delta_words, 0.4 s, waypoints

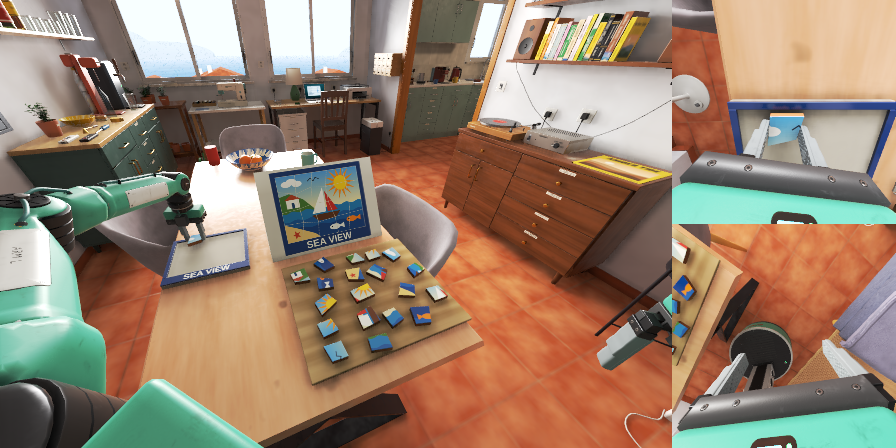R 414 327 130, 0 100 0, 91 0 -41, 110. L -503 535 674, -1 100 0, 99 1 16, 43. Base. Camera 580, 0 58 81, 100 0 0

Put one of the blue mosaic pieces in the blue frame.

R right 0 tipaway 0 L down 9 away 1 close 12 B500500500
